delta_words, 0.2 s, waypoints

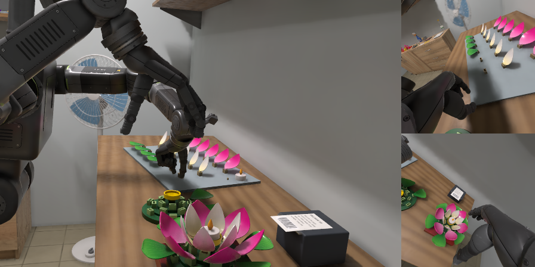R -59 124 612, 0 100 0, 97 0 25, 96, tips 15 -12 123, 21 106 124, 4 106 125, -13 107 122, -28 104 102. L -49 354 1089, 15 97 18, 64 4 -77, 13, tips 16 -27 124, 15 -67 125, 7 -43 74, -10 -41 66, -21 -39 59. Base. Camera 425, 1 21 98, 100 -6 0

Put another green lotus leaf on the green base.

R right 0 L left 7 up 13 away 30 ccw 16 open 2t500502500i500498500m500500499r500500499l500500500 B500500500
